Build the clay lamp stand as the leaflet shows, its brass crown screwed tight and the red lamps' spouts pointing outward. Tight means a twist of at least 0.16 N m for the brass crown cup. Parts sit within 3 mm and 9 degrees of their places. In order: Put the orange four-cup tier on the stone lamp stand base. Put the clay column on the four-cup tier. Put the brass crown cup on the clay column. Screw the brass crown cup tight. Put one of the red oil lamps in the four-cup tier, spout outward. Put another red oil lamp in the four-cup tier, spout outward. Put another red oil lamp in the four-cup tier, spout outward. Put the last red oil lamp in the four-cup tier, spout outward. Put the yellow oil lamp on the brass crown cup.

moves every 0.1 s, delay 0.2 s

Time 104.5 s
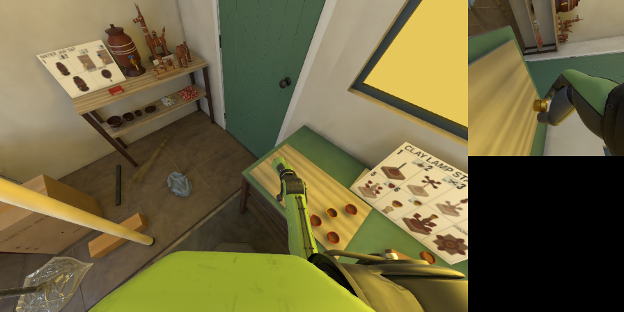C555 R558669349555569547441492581019t515522624i515567626m507546563r490543556e547636236

R500499500 B515499456
B512499465
R499499499 B509499473
B506500482
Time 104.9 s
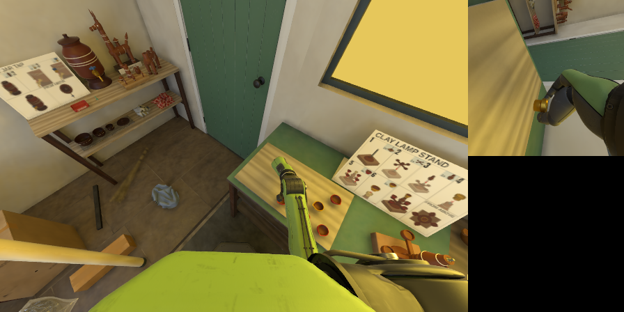C555 R558669349555569547441492581019t515522624i515567626m507546563r490543556e547636235

R499499500
R499499500
hold
hold
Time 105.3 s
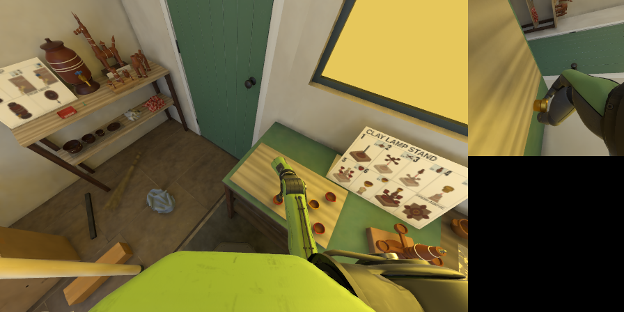C555 R558669349555569547441492580019t515522624i515567626m507546563r490543556e547636235

hold
hold
hold
hold
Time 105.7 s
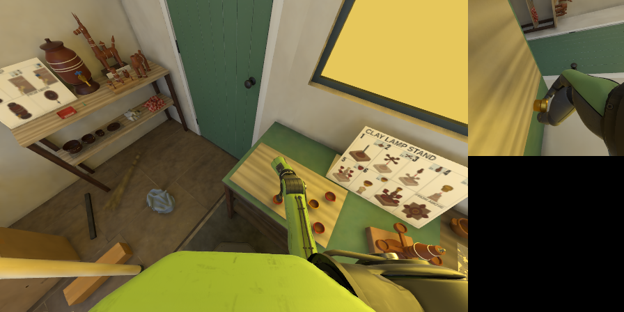C555 R558669350555569547441492580019t515522624i515567626m507546563r490543556e547636236

hold
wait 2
R493501503501499499500
R485503507501497498500
R476506512502495498500
